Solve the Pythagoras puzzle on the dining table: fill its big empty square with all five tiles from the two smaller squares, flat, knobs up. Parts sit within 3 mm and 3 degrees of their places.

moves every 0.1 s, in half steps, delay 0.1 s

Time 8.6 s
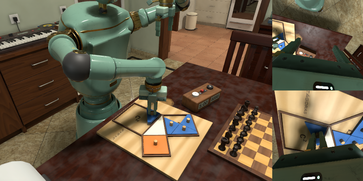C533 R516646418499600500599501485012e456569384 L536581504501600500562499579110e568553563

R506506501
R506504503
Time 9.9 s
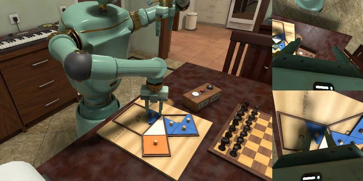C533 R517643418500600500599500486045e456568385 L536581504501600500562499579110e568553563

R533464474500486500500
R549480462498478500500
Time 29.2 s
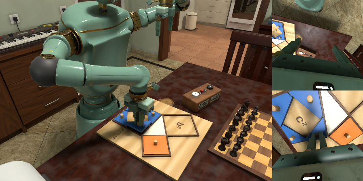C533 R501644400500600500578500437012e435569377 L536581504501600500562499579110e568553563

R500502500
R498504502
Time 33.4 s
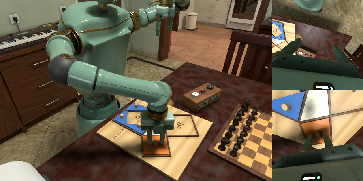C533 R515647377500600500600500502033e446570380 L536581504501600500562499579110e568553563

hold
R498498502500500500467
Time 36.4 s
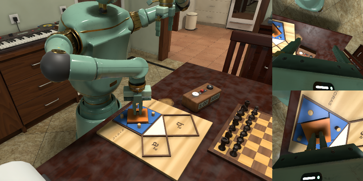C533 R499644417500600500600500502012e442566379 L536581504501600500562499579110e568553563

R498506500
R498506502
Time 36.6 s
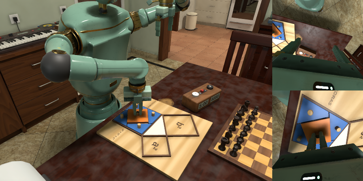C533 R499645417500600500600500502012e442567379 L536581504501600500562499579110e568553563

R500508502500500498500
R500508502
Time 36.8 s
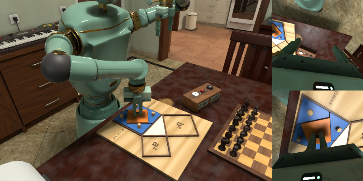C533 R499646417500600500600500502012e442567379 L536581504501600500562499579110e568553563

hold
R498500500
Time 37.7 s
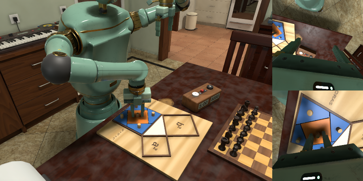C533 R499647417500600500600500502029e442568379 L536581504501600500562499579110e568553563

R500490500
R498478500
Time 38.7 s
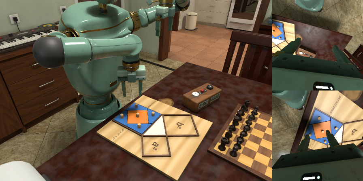C533 R493624427500600499600500502055e439555381 L536581504501600500562499579110e568553563

R493492509
hold
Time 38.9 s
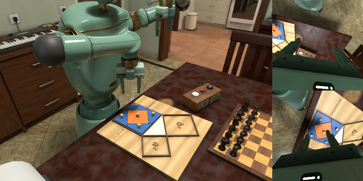C533 R493623428500600499600500502055e439555381 L536581504501600500562499579110e568553563

hold
hold
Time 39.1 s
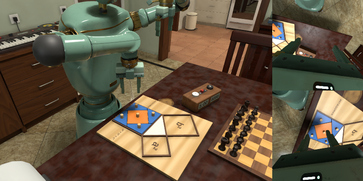C533 R493623428500600499600500502055e439555381 L536581504501600500562499579110e568553563

hold
hold
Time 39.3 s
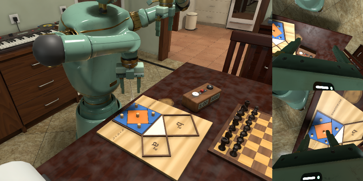C533 R493623428500600499600500502055e439555381 L536581504501600500562499579110e568553563

hold
hold
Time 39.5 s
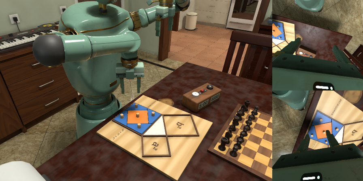C533 R493623428500600499600500502055e439555381 L536581504501600500562499579110e568553563

hold
hold
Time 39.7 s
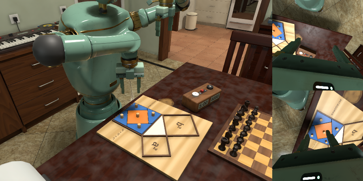C533 R493623428500600499600500502055e439555381 L536581504501600500562499579110e568553563

done
